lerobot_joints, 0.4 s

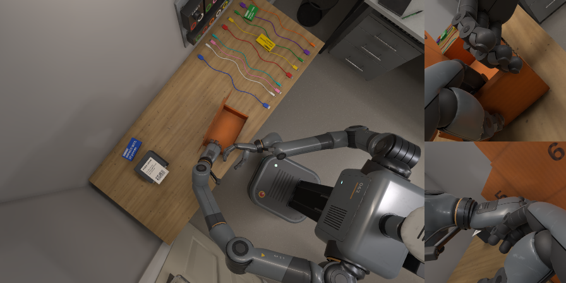R joints -5 21 -37 108 58 -8 41, 501 36 935, 16 98 -12, 99 -15 2, 45, tips 16 16 123, 26 78 124, 6 78 124, -15 78 121. L joints 76 35 -116 61 -7 34 69, 600 25 857, 12 -6 -99, 5 100 -5, 5, tips 17 -47 122, 26 -69 124, 6 -68 124, -14 -68 121. Torso joints 739. Base. Camera 583 71 2068, 3 -7 -100, -89 -46 0
{"right_j1.pos": -4.7, "right_j2.pos": 21.5, "right_j3.pos": -36.8, "right_j4.pos": 107.8, "right_j5.pos": 57.6, "right_j6.pos": -7.7, "right_j7.pos": 41.4, "right_grip.pos": 47, "right_thumb_x.pos": 16.4, "right_thumb_y.pos": 15.9, "right_thumb_z.pos": 123.5, "right_index_x.pos": 26.4, "right_index_y.pos": 77.8, "right_index_z.pos": 124.5, "right_middle_x.pos": 5.6, "right_middle_y.pos": 77.6, "right_middle_z.pos": 124.2, "right_ring_x.pos": -15.4, "right_ring_y.pos": 78.2, "right_ring_z.pos": 121.1, "left_j1.pos": 75.8, "left_j2.pos": 35.0, "left_j3.pos": -116.4, "left_j4.pos": 60.7, "left_j5.pos": -7.0, "left_j6.pos": 33.9, "left_j7.pos": 68.5, "left_grip.pos": 6, "left_thumb_x.pos": 16.8, "left_thumb_y.pos": -46.6, "left_thumb_z.pos": 121.5, "left_index_x.pos": 25.5, "left_index_y.pos": -68.8, "left_index_z.pos": 123.7, "left_middle_x.pos": 5.6, "left_middle_y.pos": -68.2, "left_middle_z.pos": 123.5, "left_ring_x.pos": -14.4, "left_ring_y.pos": -67.8, "left_ring_z.pos": 121.4, "t1.pos": 739.2, "forward.pos": 0.0, "left.pos": 0.0, "turn_left.pos": 0.0}

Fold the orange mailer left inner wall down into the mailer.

{"right_j1.pos": -4.1, "right_j2.pos": 22.1, "right_j3.pos": -37.6, "right_j4.pos": 107.0, "right_j5.pos": 58.6, "right_j6.pos": -6.6, "right_j7.pos": 41.2, "right_grip.pos": 48, "right_thumb_x.pos": 16.3, "right_thumb_y.pos": 15.2, "right_thumb_z.pos": 123.6, "right_index_x.pos": 26.1, "right_index_y.pos": 78.0, "right_index_z.pos": 124.5, "right_middle_x.pos": 5.6, "right_middle_y.pos": 77.7, "right_middle_z.pos": 124.3, "right_ring_x.pos": -15.8, "right_ring_y.pos": 78.6, "right_ring_z.pos": 121.1, "left_j1.pos": 75.5, "left_j2.pos": 34.7, "left_j3.pos": -116.6, "left_j4.pos": 60.1, "left_j5.pos": -6.9, "left_j6.pos": 34.2, "left_j7.pos": 68.5, "left_grip.pos": 3, "left_thumb_x.pos": 17.8, "left_thumb_y.pos": -49.2, "left_thumb_z.pos": 120.6, "left_index_x.pos": 26.5, "left_index_y.pos": -67.8, "left_index_z.pos": 124.0, "left_middle_x.pos": 5.6, "left_middle_y.pos": -66.7, "left_middle_z.pos": 122.9, "left_ring_x.pos": -15.4, "left_ring_y.pos": -65.7, "left_ring_z.pos": 120.8, "t1.pos": 738.8, "forward.pos": 0.0, "left.pos": 0.0, "turn_left.pos": 0.0}
